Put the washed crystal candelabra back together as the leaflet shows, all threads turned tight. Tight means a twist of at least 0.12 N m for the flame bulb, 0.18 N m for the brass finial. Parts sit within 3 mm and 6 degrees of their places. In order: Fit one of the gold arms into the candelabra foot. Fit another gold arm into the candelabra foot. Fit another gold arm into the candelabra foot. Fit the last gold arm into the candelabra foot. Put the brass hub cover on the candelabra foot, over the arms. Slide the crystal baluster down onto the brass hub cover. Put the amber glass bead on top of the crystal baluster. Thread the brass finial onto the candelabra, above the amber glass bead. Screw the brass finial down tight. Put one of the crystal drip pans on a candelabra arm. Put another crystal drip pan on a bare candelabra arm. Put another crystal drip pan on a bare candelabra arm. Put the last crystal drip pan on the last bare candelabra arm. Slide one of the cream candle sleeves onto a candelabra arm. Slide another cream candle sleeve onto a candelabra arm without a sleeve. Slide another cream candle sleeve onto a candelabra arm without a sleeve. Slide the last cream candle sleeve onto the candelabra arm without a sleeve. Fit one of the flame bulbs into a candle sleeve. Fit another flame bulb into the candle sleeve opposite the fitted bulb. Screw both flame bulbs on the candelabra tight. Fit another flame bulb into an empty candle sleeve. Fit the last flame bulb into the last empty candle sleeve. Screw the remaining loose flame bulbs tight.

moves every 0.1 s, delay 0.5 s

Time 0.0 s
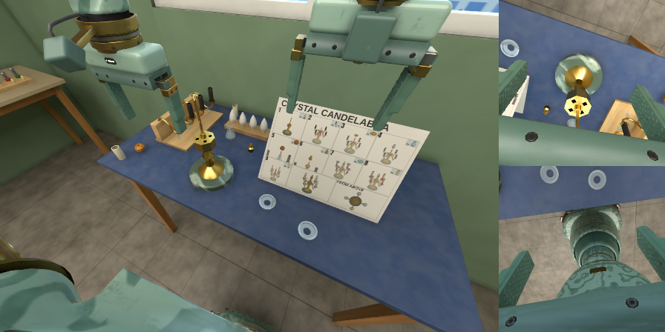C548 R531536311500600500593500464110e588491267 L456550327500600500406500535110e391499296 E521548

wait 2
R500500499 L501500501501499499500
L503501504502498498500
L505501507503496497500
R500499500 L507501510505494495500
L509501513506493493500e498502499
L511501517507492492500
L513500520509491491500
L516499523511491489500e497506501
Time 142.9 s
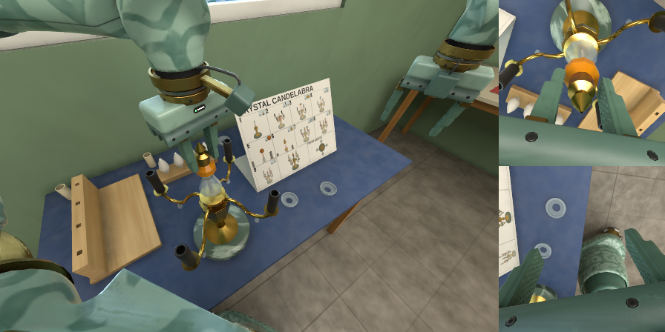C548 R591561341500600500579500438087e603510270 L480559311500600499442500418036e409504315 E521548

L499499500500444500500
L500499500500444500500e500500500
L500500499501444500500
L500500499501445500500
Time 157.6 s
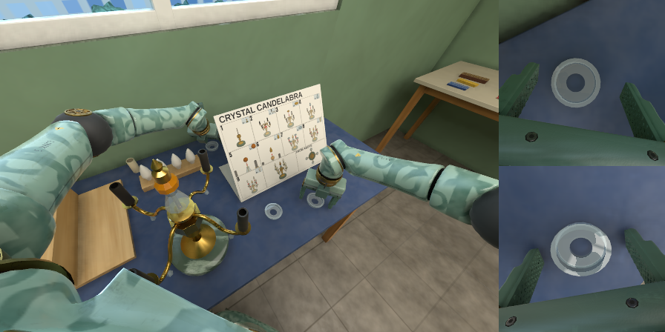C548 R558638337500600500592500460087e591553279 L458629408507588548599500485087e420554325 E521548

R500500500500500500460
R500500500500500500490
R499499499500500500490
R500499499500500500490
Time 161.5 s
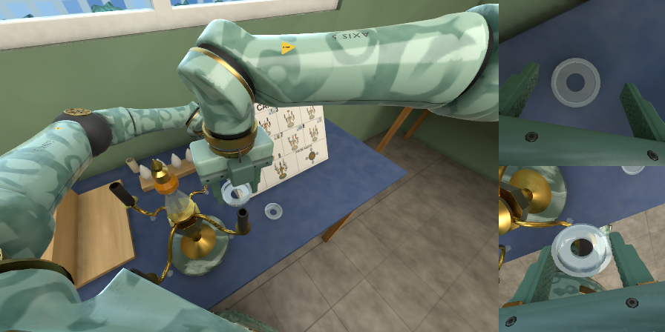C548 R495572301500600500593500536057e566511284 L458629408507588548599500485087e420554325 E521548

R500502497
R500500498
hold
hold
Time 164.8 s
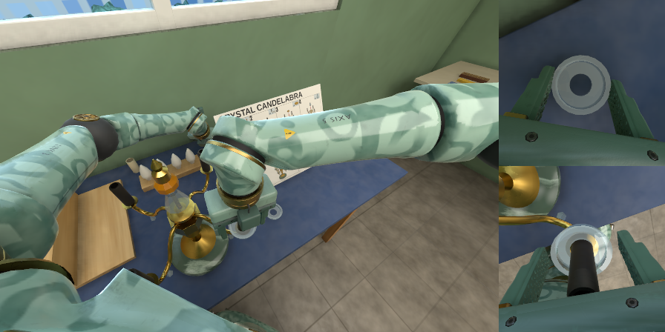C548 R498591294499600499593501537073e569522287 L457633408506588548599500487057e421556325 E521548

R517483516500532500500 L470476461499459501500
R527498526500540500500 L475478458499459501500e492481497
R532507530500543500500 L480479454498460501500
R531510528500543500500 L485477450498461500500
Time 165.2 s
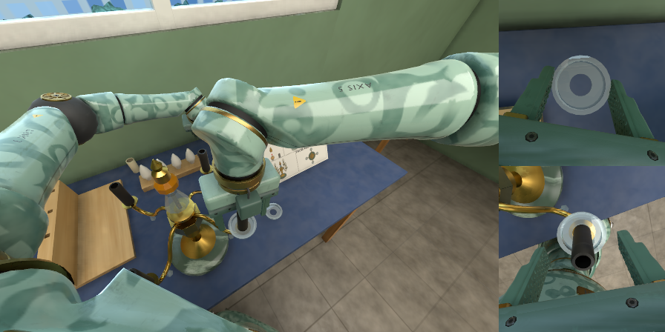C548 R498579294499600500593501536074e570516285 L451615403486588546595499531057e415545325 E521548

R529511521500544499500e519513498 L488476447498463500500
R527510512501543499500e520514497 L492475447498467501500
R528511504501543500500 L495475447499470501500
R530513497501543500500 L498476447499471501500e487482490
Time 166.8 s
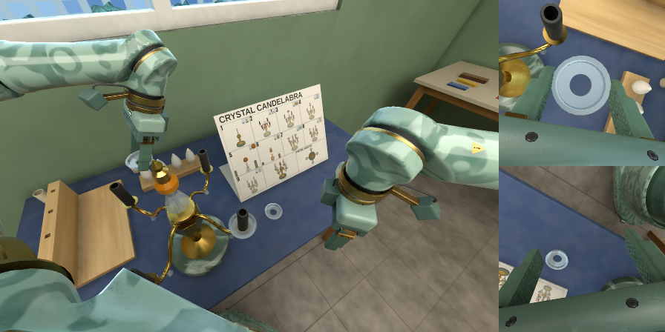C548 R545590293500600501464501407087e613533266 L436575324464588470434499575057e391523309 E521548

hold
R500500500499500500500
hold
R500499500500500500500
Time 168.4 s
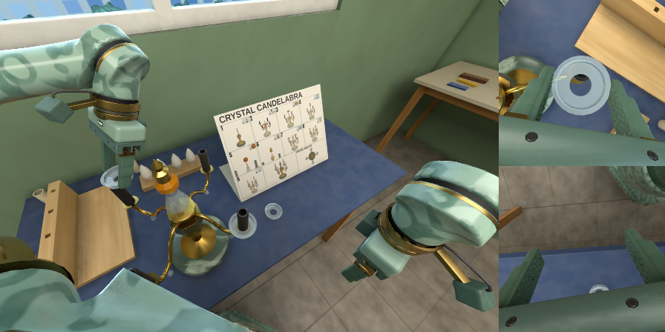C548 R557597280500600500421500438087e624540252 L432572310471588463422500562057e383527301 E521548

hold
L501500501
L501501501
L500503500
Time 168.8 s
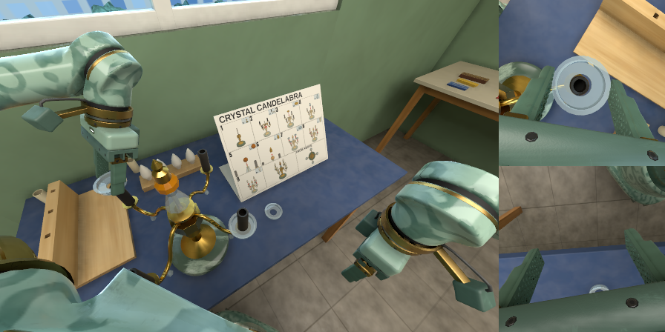C548 R557597280500600500421500438087e624540252 L430573308470588462422500562057e381529299 E521548

L500504499
L500504499
L500503500
hold
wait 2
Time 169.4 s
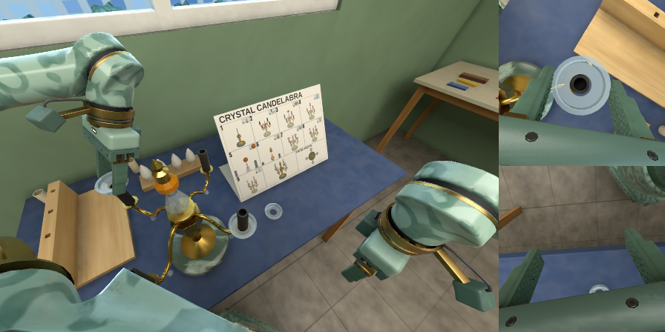C548 R557597280500600500421500438087e624540252 L430574308470588462422500562057e381529299 E521548

L500507500
L500515500
L500522499
L500525499
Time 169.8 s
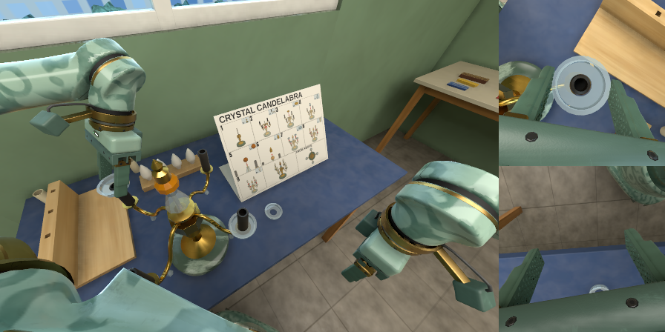C548 R557597280500600500421500438087e624540252 L430575308470588462422500562057e381529299 E521548

L500523500
L501518500
L501512500
L500509500
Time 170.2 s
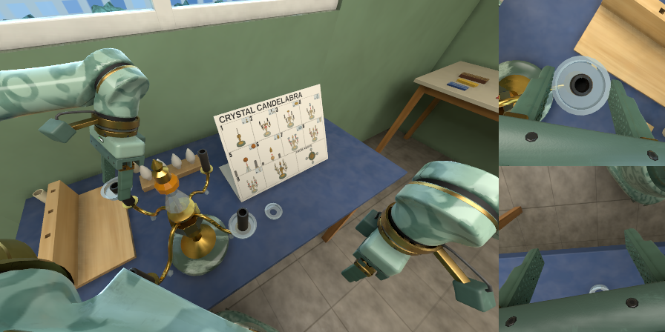C548 R557597280500600500421500438087e624540252 L430580308470588462422500562057e381530299 E521548

hold
L500501499500500500516
hold
hold
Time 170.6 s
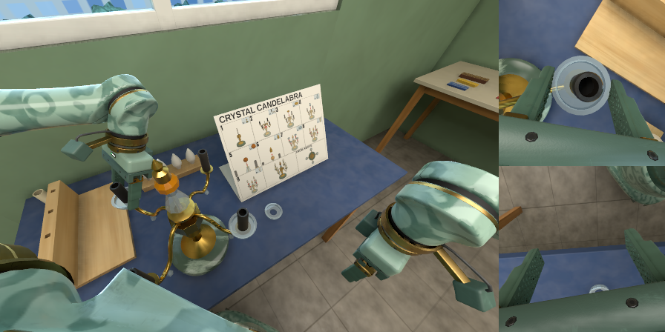C548 R557597280500600500421500438087e624540252 L431589308470588462422500562057e382533300 E521548

L500500500
hold
hold
L500498499
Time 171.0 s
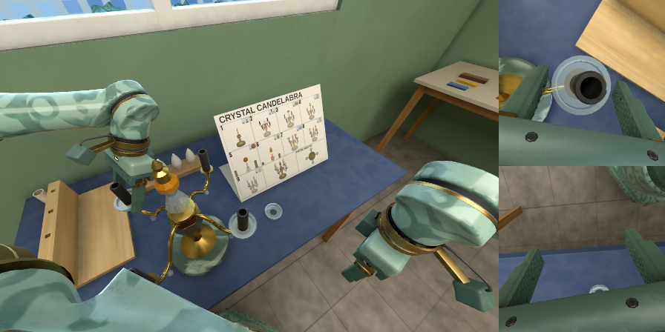C548 R557597280500600500421500438087e624540252 L431590308470588462422500562073e382534300 E521548

L500488499
L500477500
L500468500
L500463500500501499514
L506461503499508495500
L515464508499516491500
L530476517498523488500e519480520
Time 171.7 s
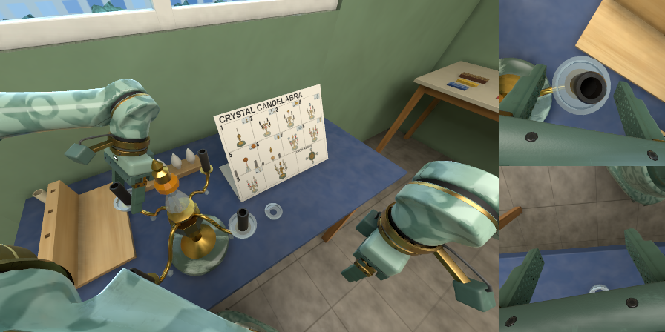C548 R557597280500600500421500438087e624540252 L431589308470588462422500562073e382533300 E521548

L544489525498527486500
L551497528499528486500
L552499528500529486500
L553498525500529486500
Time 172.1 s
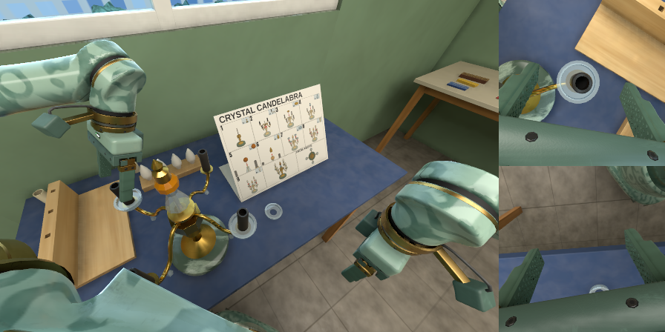C548 R557597280500600500421500438087e624540252 L431574309472589464424503565087e382529299 E521548

L555498521501531485500
L556498510502535485500
L554498497503539485500
L546498479504541486500
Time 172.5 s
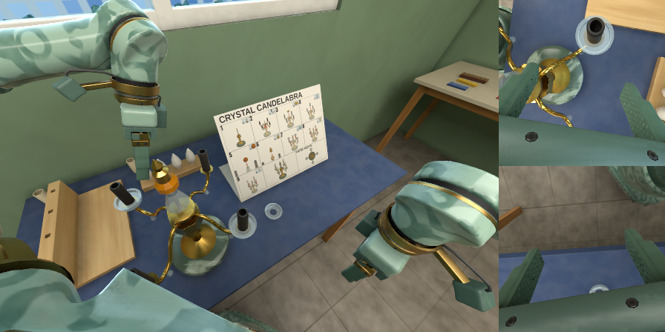C548 R557597280500600500421500438087e624540252 L447568318477593471454516588087e393522310 E521548

L537499463505540487500
L530500454506536489500
L525502453505532491500
L517509465504527493500
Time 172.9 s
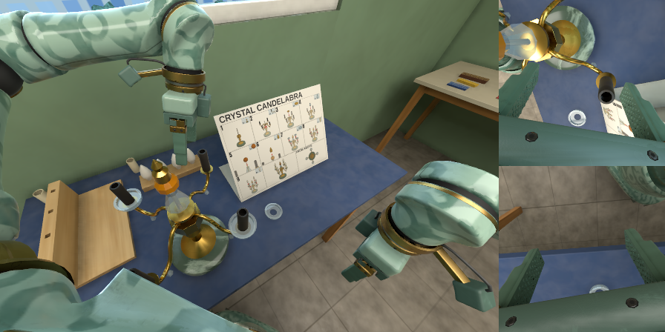C548 R557597280500600500421500438087e624540252 L469567327484597481501520598087e409520321 E521548

L510516480503521495500
L504513492502512497500
hold
L500500499
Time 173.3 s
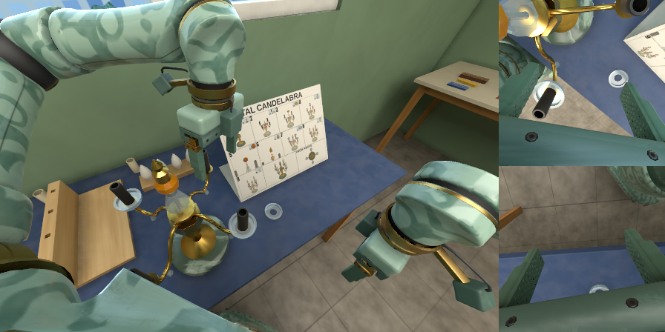C548 R557597280500600500421500438087e624540252 L486567315494600494555508583087e419520325 E521548

hold
R500499500 L500499499
R500494500e500497498 L500494499e499496499
R500486499e499486496 L499486499e499490497
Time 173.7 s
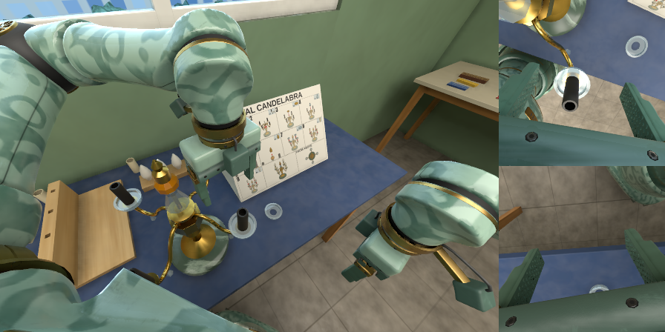C548 R557597280500600500421500438087e624540252 L491571305500600500578500562087e424522327 E521548

R500478498e498476494 L499477498e499484495
R499473499e498470494 L499473498e499480495
R499472499e498470494 L500473499e499479495
R500473500e498471495 L501474501e499479495
R500478500e498475495 L501478501e499482496
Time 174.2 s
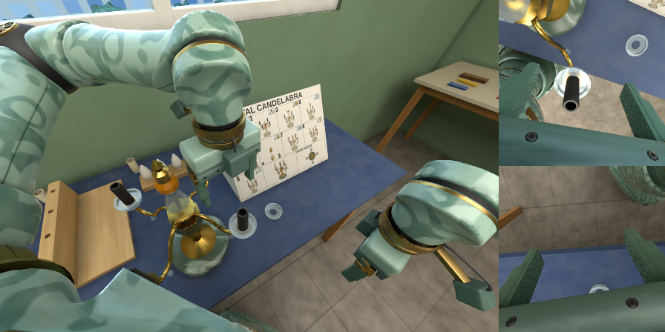C548 R557596280500600500422500438087e624540252 L491571305500600500578500562087e424522327 E521548

R500486500e498480495 L500486500e499487496
R500495500 Le500494498
hold
hold
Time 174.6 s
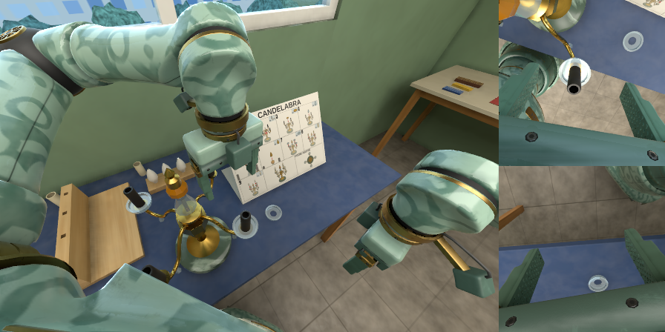C548 R558595283500600500421500438087e624538254 L493570308500600500578500562087e424523329 E521548

hold
hold
hold
B500498504
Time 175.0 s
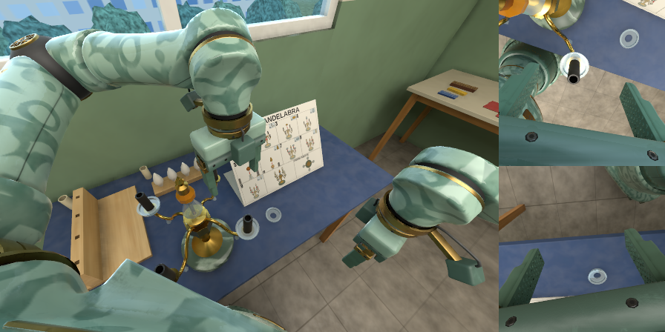C548 R559597286500600500421500438087e624539254 L494572311500600500578500562087e425526330 E521548

L500500500 B500494510
B500491516
B500487522
B501484528
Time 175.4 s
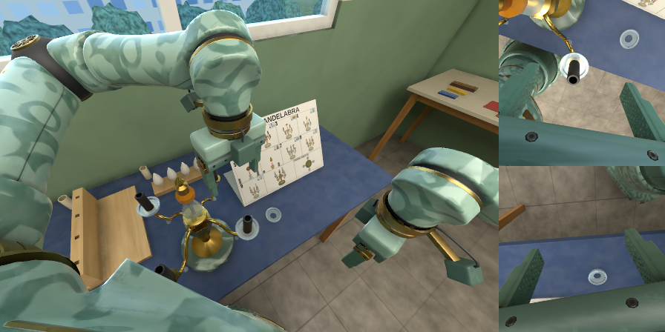C548 R559597286500600500421500438087e624539254 L494572311500600500578500562087e425526330 E521548

B501480534
B501477540
B501473547
B501471551
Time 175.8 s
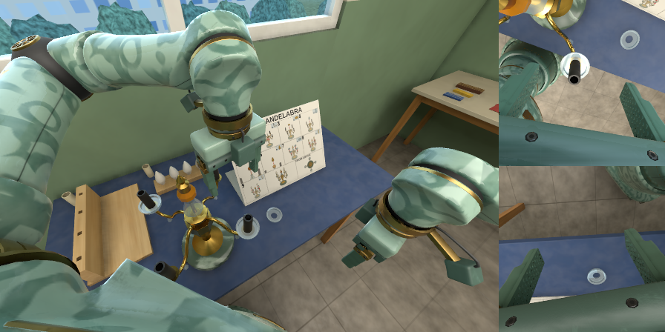C548 R559597286500600500421500438087e624539254 L494572311500600500578500562087e425526330 E521548

B501468557
B502465562
B502462565
B503460570
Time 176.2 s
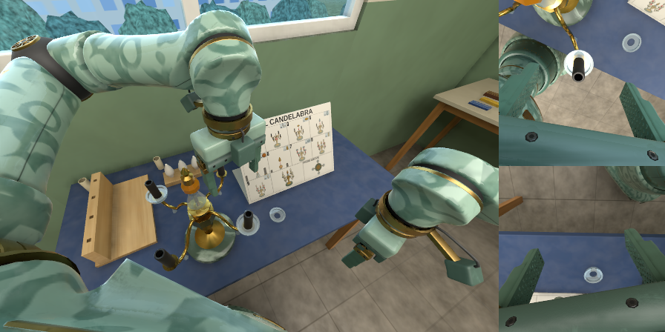C548 R559597286500600500421500438087e624538254 L494572311500600500578500562087e425526330 E521548

B503458573
B503455578
B503455579
B504453582
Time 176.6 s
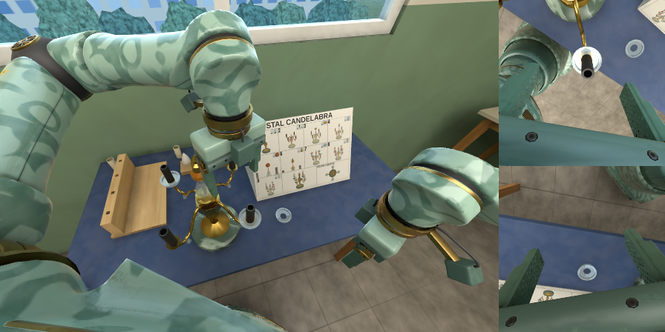C548 R559597286500600500421500438087e624539254 L494572311500600500578500562087e425526330 E521548

B504451585
B504451586
B504451587
B504450588
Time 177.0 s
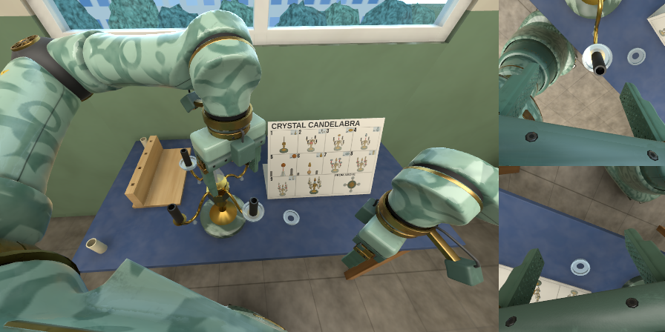C548 R559597286500600500421500438087e624538254 L494572311500600500578500562087e425526330 E521548

B504449589
B504450588
B504450587
B504451586
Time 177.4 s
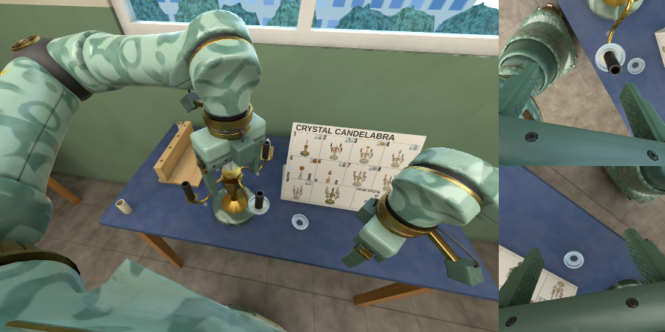C548 R559597286500600500421500438087e624539254 L494572311500600500578500562087e425526330 E521548

B503452584
B503453582
B503453582
B503455578
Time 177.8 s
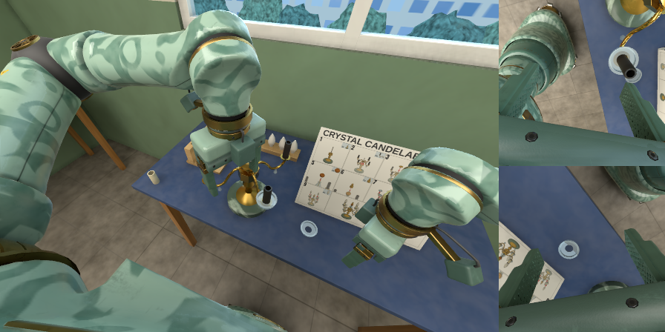C548 R559597286500600500421500438087e624539254 L494572311500600500578500562087e425526330 E521548

B503457575
B503459572
B503461569
B502463564
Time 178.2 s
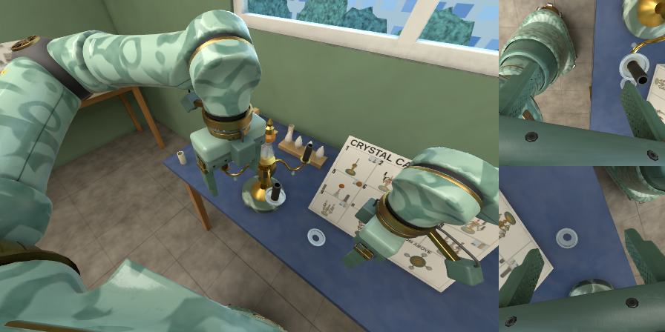C548 R559597286500600500421500438087e624538254 L494572311500600500578500562087e425526330 E521548

B502467558
B502469554
B501472548
B501475543
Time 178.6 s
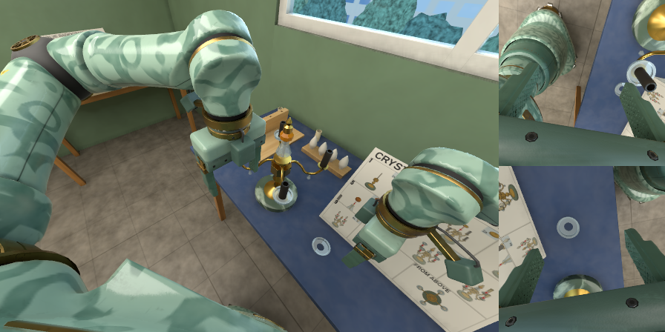C548 R559597286500600500421500438087e624539254 L494572311500600500578500562087e425526330 E521548

B501479537
B500482532
B500485526
B500489520
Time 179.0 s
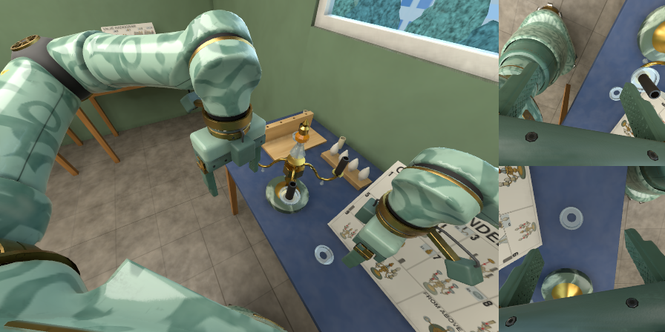C548 R559597286500600500421500438087e624538254 L494572311500600500578500562087e425526330 E521548

B500493513
B500496507
hold
hold
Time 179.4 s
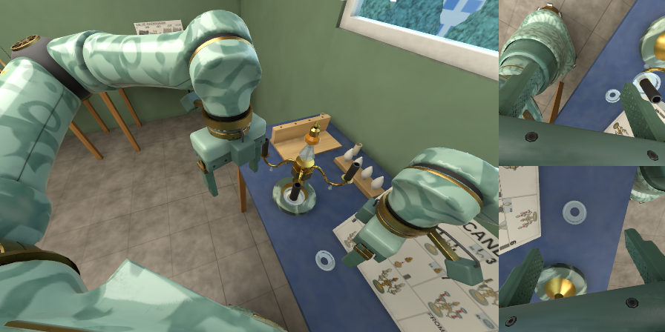C548 R559597286500600500421500438087e624538254 L494572311500600500578500562087e425526330 E521548

hold
E490501
E465502
E431504
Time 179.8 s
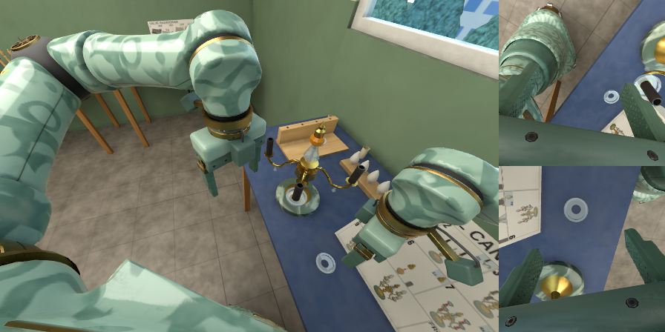C548 R559597286500600500421500438087e624538254 L494572311500600500578500562087e425526330 E521548

E400506
E380507
E379508
E396507
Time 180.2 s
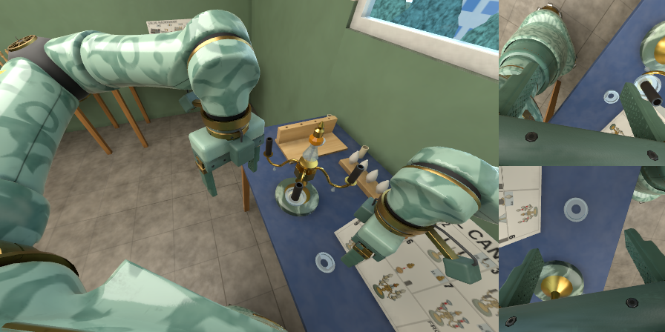C548 R558597287500600500423500437087e624538256 L492572310500600500577500564087e423526328 E520548

E429505
hold
hold
hold
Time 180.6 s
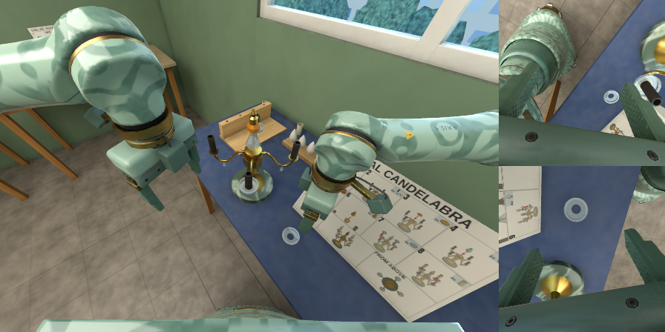C549 R532597305500600500454500411087e605538303 L462572301500600500546500589087e392526290 E496549

hold
hold
hold
R508493504 L508507503500501500500
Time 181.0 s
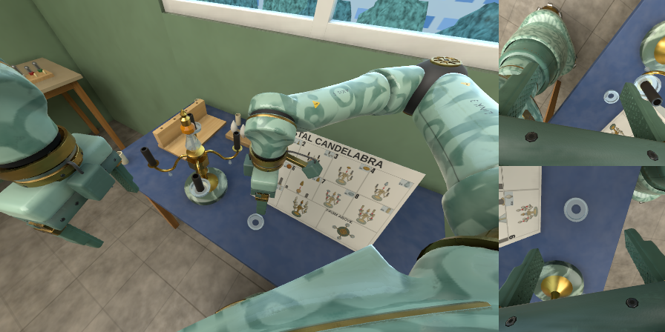C551 R509597312500600500483500401087e579538331 L444571286500600500517500599087e380525255 E479551

R517484509500500501500 L516515508500502500500
R527475516 L527525514500503500500
R534468520500500501500 L535532517500504500500
R537463522500500502500 L538535518500504500500
R536462522500498502500 L539536519501504500500
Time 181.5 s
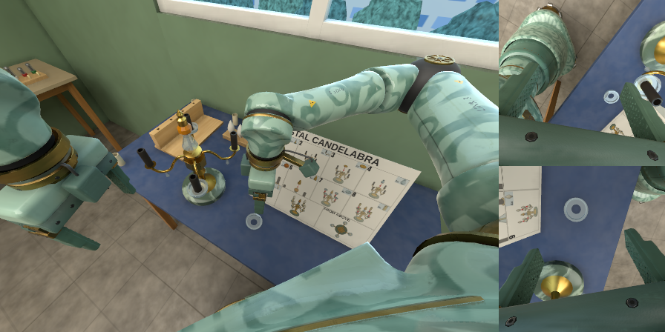C551 R509596312500600500484500401087e578538332 L444571286500600500516500599087e380525254 E478551

R538464522500494502500 L539536519501504499500
R541469521501491502500 L539536519501504499500
R546481520501493502500 L539536520501504500500
R552491518500496501500 L539537520501505500500
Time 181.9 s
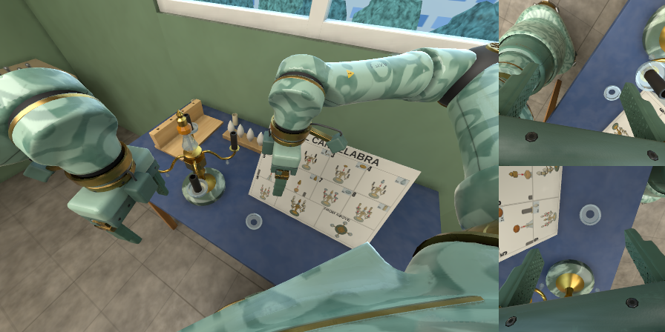C551 R520585319498600500484500401087e591532327 L455583292500600500521501598087e387531264 E478551

R555499517500498501500 L539536520501505499500
R555502516500498501500 L539536519501504499500
R556504515500498501500 L539537519501504499500
R557505515 L538538519501504499500
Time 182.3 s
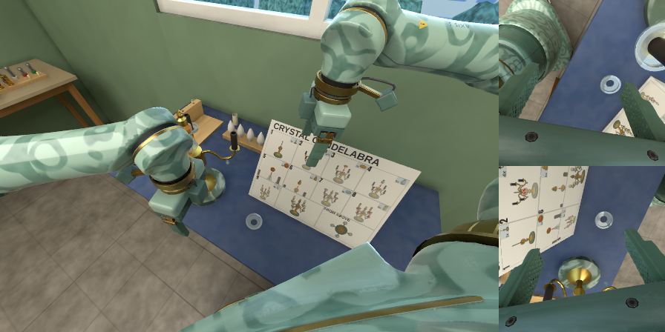C551 R537571328494600501493501400087e609527315 L472598300500600500527500596087e402540276 E478551

R556506515500498500500 L535540518501504499500
R556506516501498501500 L531544516501505500500
R555510515501498501500 L524548513501505500500
R554515514500498501500 L517549509501504499500
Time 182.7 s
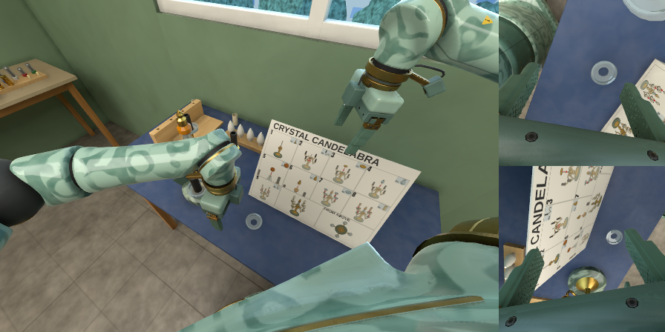C551 R560570336491600501496500400087e623531299 L488614308499600500533501594087e419550284 E478551

R550524513500498501500e505508485 L509541505501503499500e514517493
R545532511500498501500 L504528502501502499500e511516493
R537541509500498502500 L501515502e506512493
R530547506500498502500 L500507500
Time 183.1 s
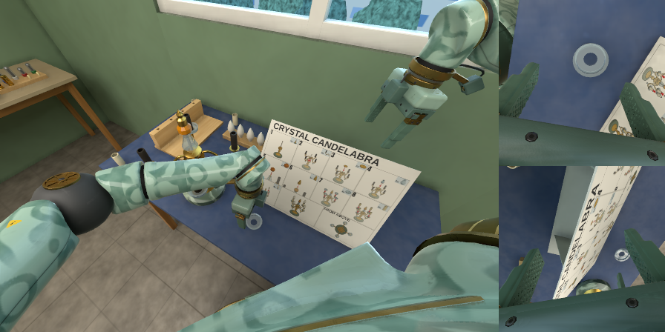C551 R583573342488599501499501400087e630535286 L501632315499600499539501592087e437559285 E478551

R522553503501498502500e500506497
R516556502501499502500e499507501 L499501500
R513557502500499502500e497505507
R511558502500499503500
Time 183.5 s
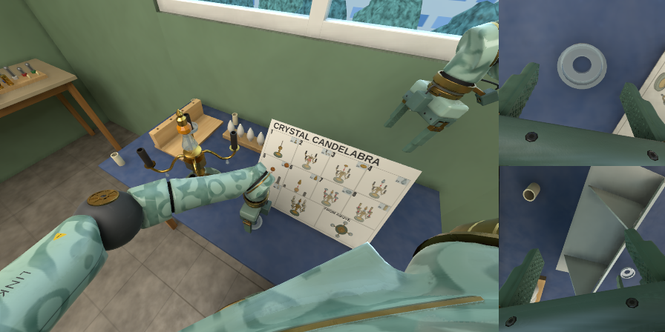C551 R603584347485599500502500400087e633537279 L505647317500600500543500590087e446568283 E478551

R510557502500498503500
R510556503500498502500
R509556505500499501500 L500500500500501500500
R507555506500500501500
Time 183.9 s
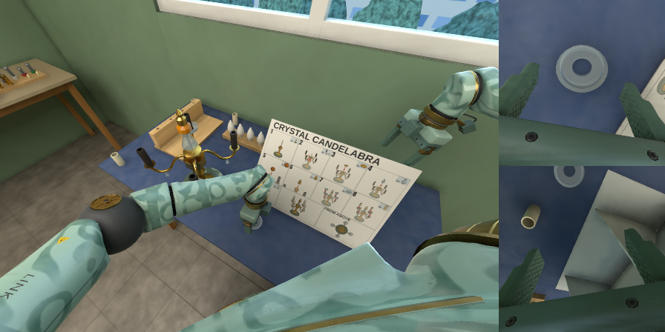C551 R611605349481598500504501400087e633538278 L505647317500600500543500590087e446570282 E478551

R505544505501500501500
R503530503501499501500
R502517501
R501508501500500500500
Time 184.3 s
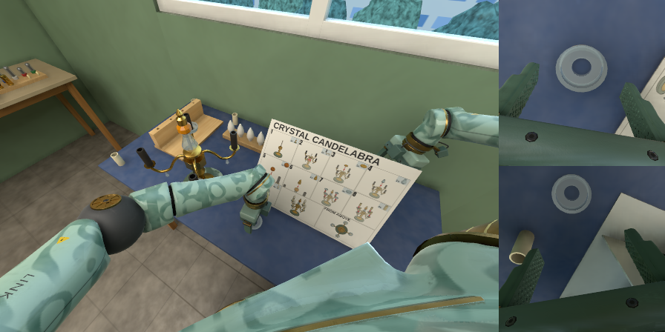C551 R615629350477597498507500400087e630539287 L505647317500600500543500590087e446570282 E478551

hold
R499501500
hold
hold
